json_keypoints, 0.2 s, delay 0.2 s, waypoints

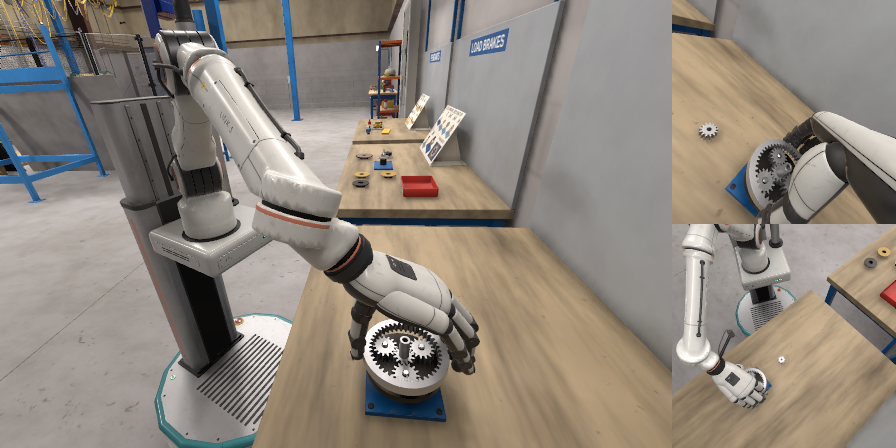R 731 -155 85, 1 2 -100, 82 57 2, 125, tips 22 -5 176, 30 143 179, 6 141 178, -18 138 173, -40 139 150. Base. Camera 832 -486 470, -49 75 -45, 85 52 -5
{"arm": {"points": [730.4, -157.9, 204.5, 671.3, -196.3, 83.2, 791.1, -114.2, 85.8], "thumb": [21.8, -4.7, 176.5], "index": [29.6, 142.6, 178.7], "middle": [5.7, 141.2, 178.2], "ring": [-17.6, 138.3, 173.0], "little": [-39.6, 139.1, 150.0]}, "base": [0.0, 0.0, 0.000]}

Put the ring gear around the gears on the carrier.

{"arm": {"points": [730.3, -157.0, 201.4, 677.0, -192.5, 80.7, 784.9, -118.5, 82.2], "thumb": [22.3, 24.2, 177.9], "index": [29.0, 129.9, 181.7], "middle": [6.1, 131.1, 178.8], "ring": [-17.6, 138.1, 173.0], "little": [-39.5, 139.4, 150.4]}, "base": [0.1, 0.0, 0.000]}
